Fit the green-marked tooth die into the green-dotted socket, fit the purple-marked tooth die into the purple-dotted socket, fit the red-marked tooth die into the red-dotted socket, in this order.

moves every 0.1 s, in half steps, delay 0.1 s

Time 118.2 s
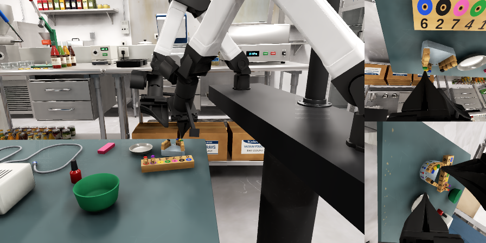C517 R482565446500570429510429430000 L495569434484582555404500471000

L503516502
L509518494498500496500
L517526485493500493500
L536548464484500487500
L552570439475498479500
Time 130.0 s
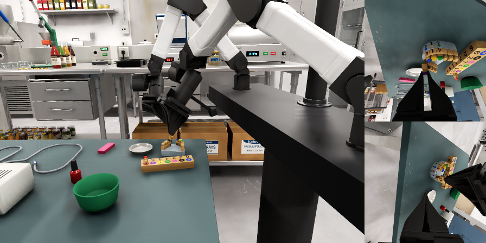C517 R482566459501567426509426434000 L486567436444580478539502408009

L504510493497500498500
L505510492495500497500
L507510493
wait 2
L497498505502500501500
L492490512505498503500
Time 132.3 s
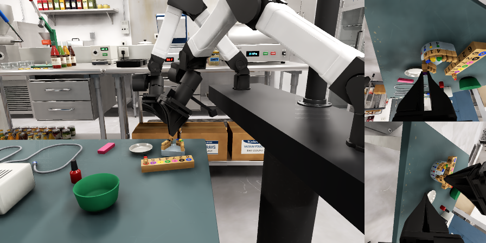C517 R482566459501567426509426434000 L487568435445580475542500409009

L498506496
hold
L502504501500500500500
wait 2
L498496506502500501500
L495488508503500502500
L496488507
L498492506
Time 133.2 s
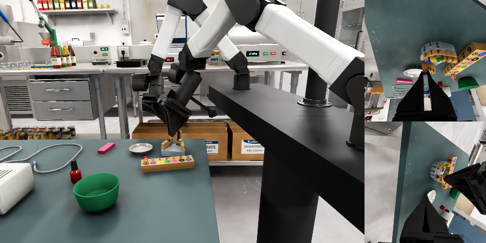C517 R482566459501567426509426434000 L486567435445580475542500409009

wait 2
L498502503503502499500
L497510501502504497500
L500512500
hold
L501512498501500498500
L502516497
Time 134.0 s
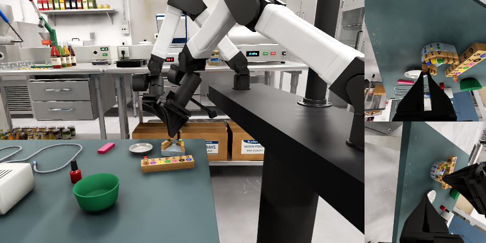C517 R482566459501567426509426434000 L486569435445580476541501409009

L505522496501500496500
L509528494499500494500
L509528494
hold
hold
L519542486495500489500
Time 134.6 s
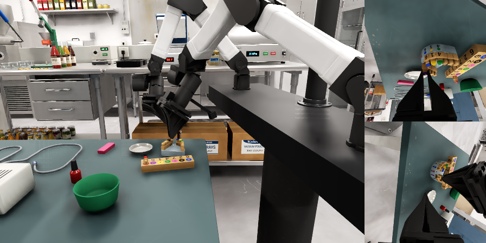C517 R482566459501567426509426434000 L486569435445580476541501409009

L532558480492502483500
L544576469489502476500
L555594460488500471500
L562604452486500467500
L573610450483502465500
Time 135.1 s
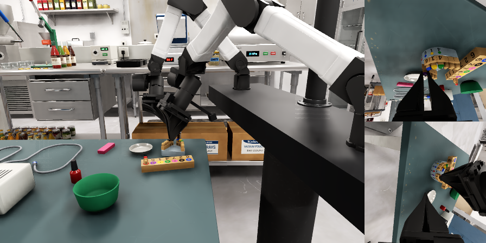C517 R482566459501567426509426434000 L487572436447581477541500409009

L575612448
L567606448
L545576465488500478500
L523540484495500489500
L503510492497500498500
L497488505501500503500
L491484503502500504500
hold
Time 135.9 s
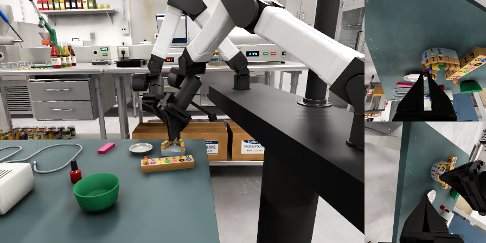C517 R482566459501567426509426434000 L486571435446580476541500409009

L497490508503500502500
L498496506
hold
L497494505502500501500
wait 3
L499498504502500501505
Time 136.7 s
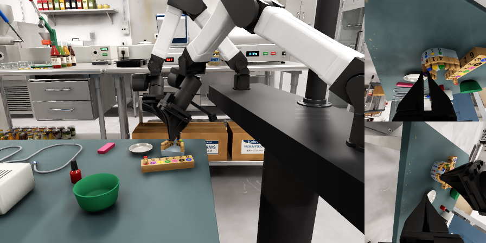C517 R482566459501567426509426434000 L487571435446580476541500409009

L501498503500502500500
L497492501
L496482499503506499500
L496476502504508501500
L494470501504508501496
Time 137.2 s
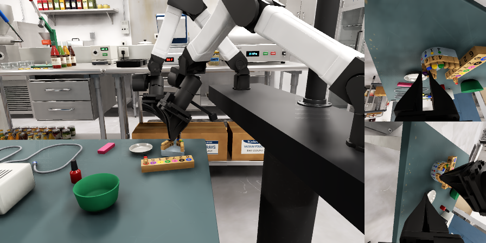C517 R482566459501567426509426434000 L486569435445581478538500407014

hold
L494486501502502501497
hold
L496494499502500501497
hold
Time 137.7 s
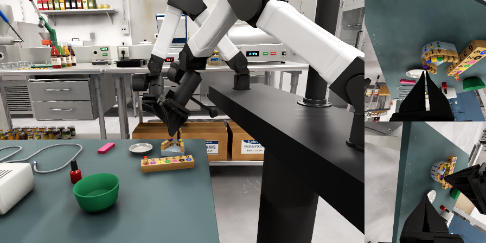C517 R482566459501567426509426434000 L486567435445581479536501407000

L497494501
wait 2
L498506496499500502500
L496516495497500501500
L494518494
L499516497497500501500
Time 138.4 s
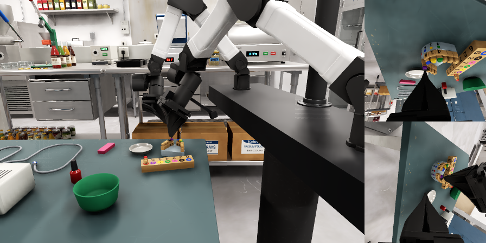C517 R482566459501567426509426434000 L486569435444580479536501407000

L502516494
L506524487496500495500
L523546479492500487500
L543566471488502478500
L555584457485502471500
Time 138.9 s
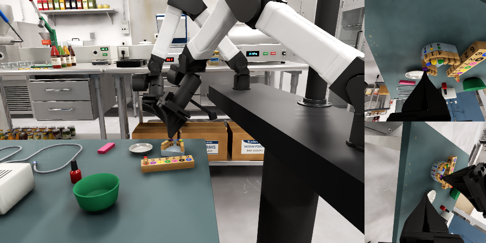C517 R482566459501567426509426434000 L486570435445581479536500407000

L571598451483502467500
L572600449481502466500
L567596446
L554582454484502473500
L541564467489502481500
L527546477492500487500
L517530485494500491500
L516528487496500492500
L517528489
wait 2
R488496478498500499500 L509502494498500496500
R477492451497500498500 L502476497498500499500
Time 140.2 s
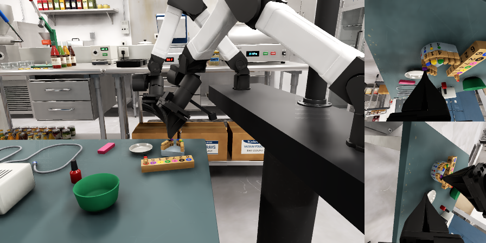C517 R482566458501567426509426434000 L485569435443580479536501407000

R467490419493502496500 L489444481499502497500
R468490393491500492500 L476416470501508498518
R476490376489500488500 L454416443506512499500
R485490370489498488500 L441442416506516499500
R496494371489498488500 L439478393503518499500
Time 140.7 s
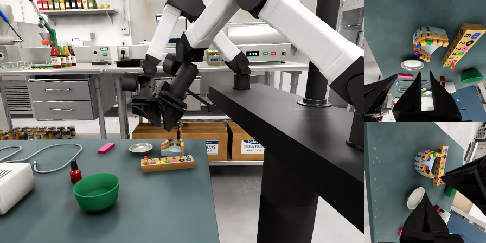C517 R475563437503562422505422438000 L480557427444581481531500405018

R502502372489496488500 L446504386499522502500
R510512387489496488500 L463524399498520503500
R514522406490496489500 L476534420499516504500
R513530432 L485538447501510503500
R510532456496498495500 L490534472
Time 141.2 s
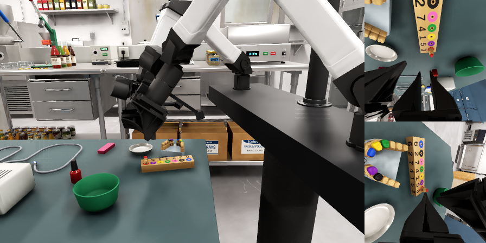C517 R476565412510555417500417445000 L470561404441580489518500402018

R508522477 L493520488
L498512496
hold
hold
R500510493 L505520496
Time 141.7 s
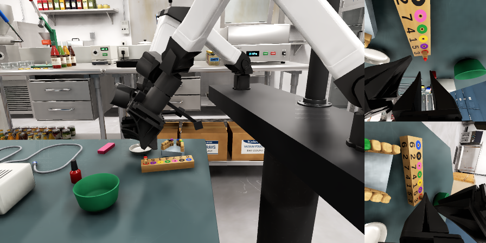C517 R477568408511554417499416445000 L469564402439579491517501401018

R500518488 L506528494
R502524487 L508532496498502496500
R503522488497498501500 L507528497
R502518489 L502522497
R500514493 L499516497
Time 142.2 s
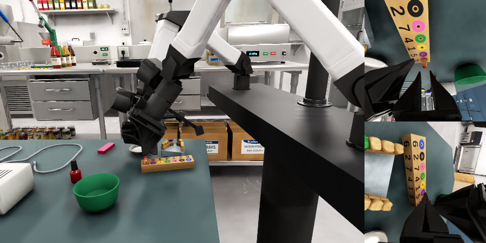C517 R477572405512553416499416446000 L470569402440579490516500401018

L501512496
hold
hold
hold
R504510498 L501512498
R504516498499500497500 L501518498
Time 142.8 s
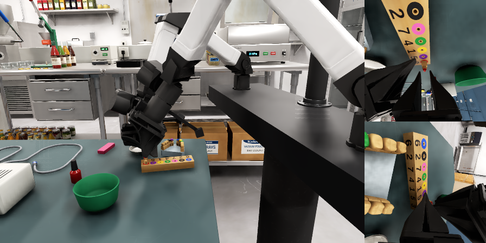C517 R477573405512553416500415447000 L469570402440579490516500401018

R503516499 L501518498
R503512499 L501514498500500500497
R506512499501500498500
R506520502504502498500
R511544517514504497500
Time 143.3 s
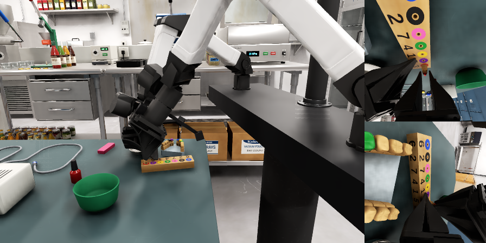C517 R477575405512553416498415447000 L469572402440579490516500401015

R520574532525506495500 L502506497498500499495
R534606546539508492500
R544630560550510490500 L499506494498500499497
R544634567550512490500 L501506496
R544634567
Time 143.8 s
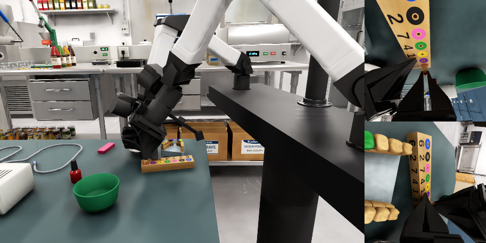C517 R477576405511554417498416445000 L469572402440579490516500401008

R545634566550510490500
L501508496498500499497
hold
L500502500500500500500
L488486504501500506500
L477468506503498509500
L477462509
L480460508
L487460506503500507500
L493460503501500506500
L496462502501500503500
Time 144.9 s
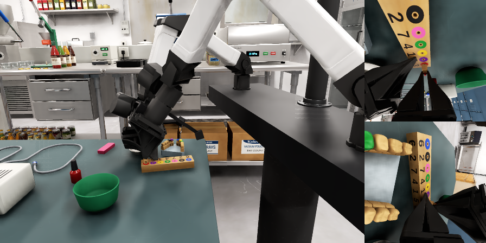C517 R477576405511554416498416446000 L469570402440579490516500401008

L498468496
L501478496500500500500
L503488495498500499500
hold
hold
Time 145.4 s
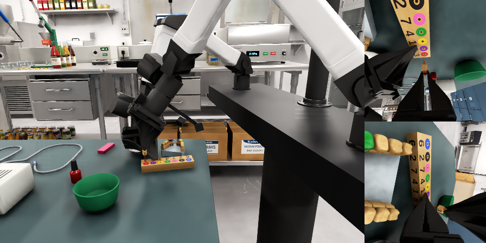C517 R477576405511554416498416446000 L469565402439579491516501401008

hold
R532600550539508492500
R522564531525506495500
R513530516514502497500
R503496507506500499500
R501476513504500501500
R494458527505500503500 L502492501
R480446552506500509500 L506478516500502500500
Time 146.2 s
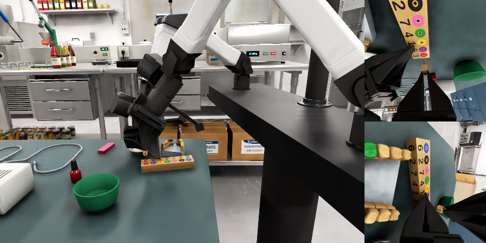C517 R479573408513554417496416445000 L470565402440579491516500401008

R468442577507498514500 L512462532498506499500
R469456602510498518500 L525456567500512500500
R480476614511496517500 L540460596499516502500
R494490618513494513500 L554472612501520503500
R503494616514490512500 L560484613501520503500
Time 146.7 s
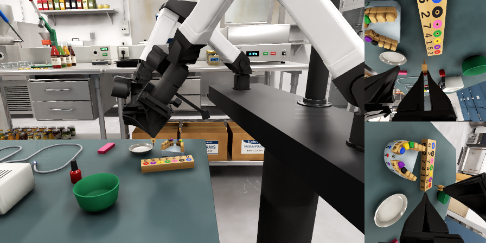C517 R473564430508561421508421440000 L477558418439579496506500400008

R507494605511490509500 L559504596500518500500
R508496589508490510500 L555520577498514499500
R508502568 L546530554497510498500
R506506549504496505500 L530530534497506501500
R503504528 L517520518
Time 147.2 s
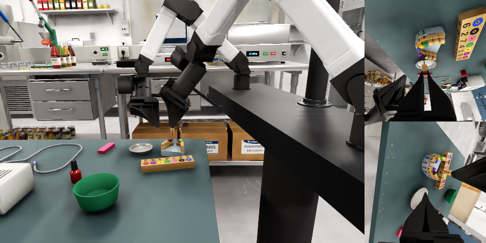C517 R475565449510566426516425436000 L488561434439579503495499400008

L506508509500502500500
hold
hold
L498508506502498501500
L496514507503496499500
R501500503 L496516507
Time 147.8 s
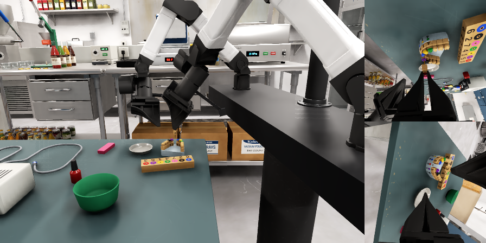C517 R475565450510566426517425436000 L489562435439579503495500400008

L498516506
L499518504
L499520504
L497520501
L498516499
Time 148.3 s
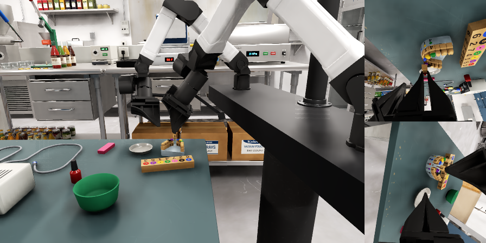C517 R475565450509566426517425436000 L488566436439579503495500400008

L503512499
hold
hold
hold
L503510495
L504512493
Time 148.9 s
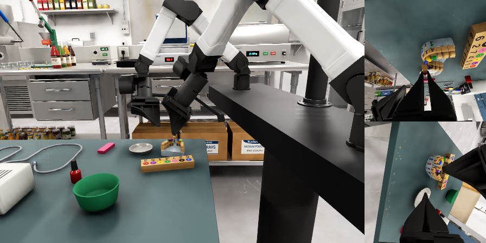C517 R475565450509566426517425436000 L488567436439579503496501400008

L506512494498500499500
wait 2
L498506499
L499506502500500500500
L497506501
L498506499
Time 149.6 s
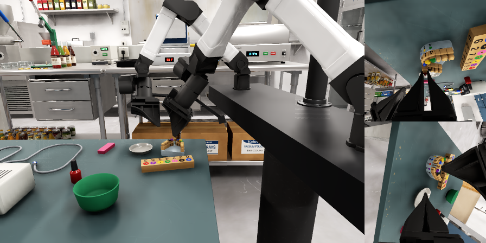C517 R475565450509566426517425436000 L489568436439579503495500400008

L504512501498500499500
L509518497498502496500
L512522493497502493500
L518522495496502492500
L508522491496500495500
L504522491497500498500
L506524494
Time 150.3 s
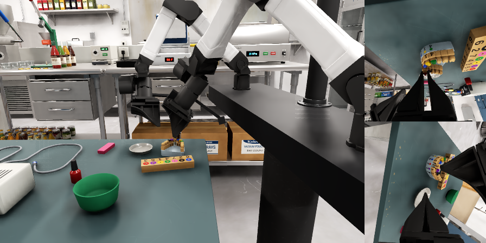C517 R475565450509566426517425436000 L489569436440580503495500400008

L509528494
hold
hold
hold
L524540478490502489500
L540560464486502481500
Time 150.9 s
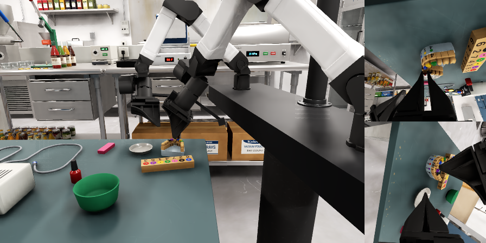C517 R475565450509566426517425436000 L489570436440580503495500400008

L554576447480502475500
L573594433473504468500
L582608420469504463500
L590614411467504459500
L591614412
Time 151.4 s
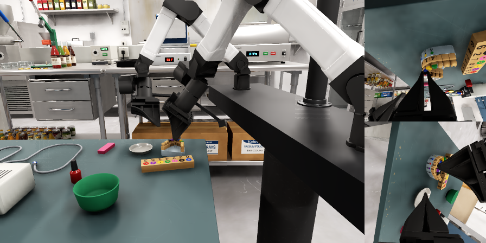C517 R475565450509566426517425436000 L490572435441581503495500400008

L589610415
L576594428471504467500
L561576444479504474500
L541558455483502482500
L526538474489502488500
L508512488496500495500
L497490505502500501500
L495486508502500504500
hold
L495494504502500501500
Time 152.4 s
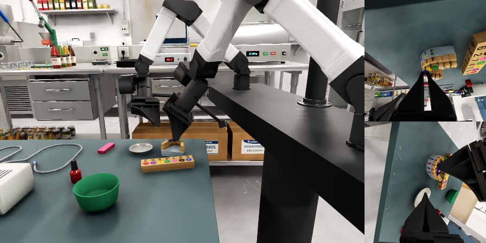C517 R475565450509566426517425436000 L489571436439579503495500400008

L497498501500500500500
L499498504
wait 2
L499498502500500500506
L500498500
L498492499500502500500
L497484498500504500500
L499478497500506500500
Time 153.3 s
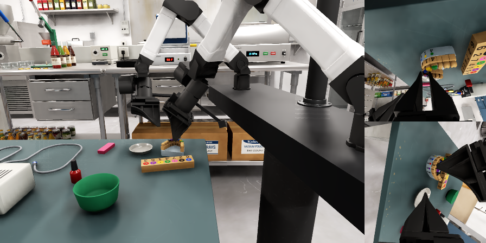C517 R475565450509566426517425436000 L489571436439579503495500400014

L498474496500506500496
L498480496
L497488498500502500497
hold
L501494498500500500497
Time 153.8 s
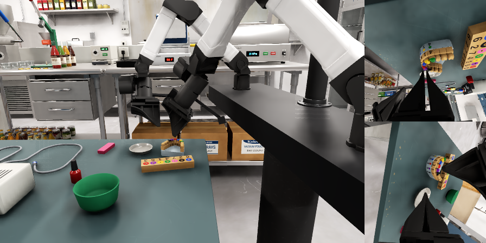C517 R475565450509566426517425436000 L489568435439579505492500400005

hold
L498496496
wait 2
L497506501503498499500
L497516501
L497520501502498501500
L501518498500498500500
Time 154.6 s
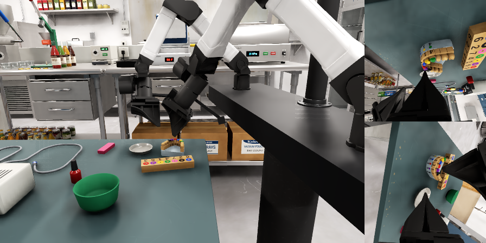C517 R475565450509566426517425436000 L488568436439579506492501400000

L504520491498498496500
L512528482494498491500
L532550469487502484500
L553574449480502475500
L570592433473502468500
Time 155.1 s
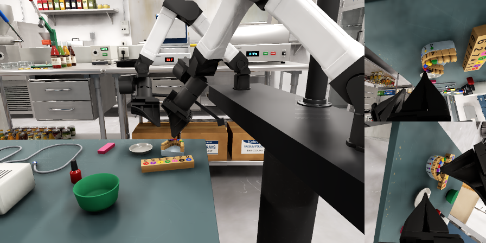C517 R475565450509566426517425436000 L488570436439579505493501400000

L586606420468504462500
L584608412466504461500
L579604416468504462500
L568588432473504468500
L550570449479502477500
L533552464484502485500
L518534476489500491500
L514532478491500492500
L517532482
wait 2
R502500501502498501540 L510508488496500495500
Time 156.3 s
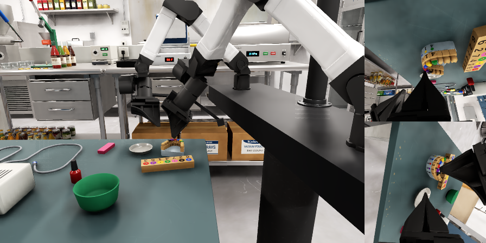C517 R475565450509566426517425436000 L488569436439579505493502400000

L508480496497500498500
L516440498498502499500
L520402499500500500540
R499498502500500500500 L524384504
L527392506
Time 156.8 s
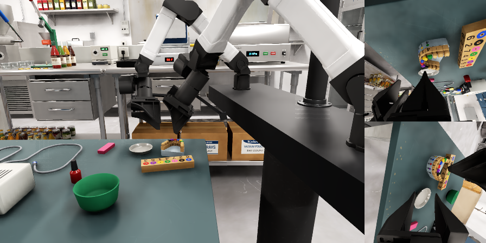C517 R475565450510567426517426435040 L491559435440580504493500400014

L528418501
L525444498
L515468495502498501500
hold
L504494498
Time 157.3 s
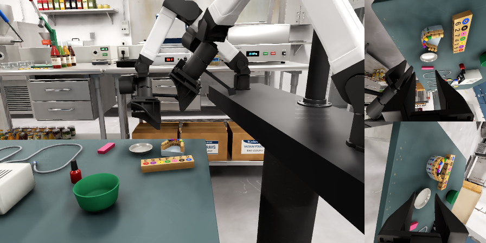C517 R475565450510567426517426435040 L496545435439579506493502400040

hold
hold
hold
hold
hold
